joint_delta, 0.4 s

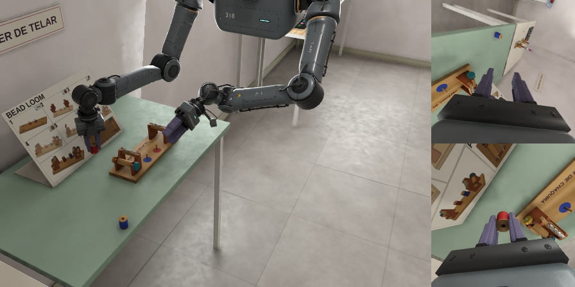R joints 22 8 15 73 3 -95 -70, 538 -414 111, 0 -3 -100, -78 63 -2, 26. L joints 50 11 -108 96 45 -64 -29, 480 -116 210, 83 -30 -47, 49 0 87, 41. Torso joints 702. Base. Camera 1426 498 952, -75 -35 -57, -43 90 1

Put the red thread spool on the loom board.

R387468471743477369409474 L501500499501501499499500 B500500500
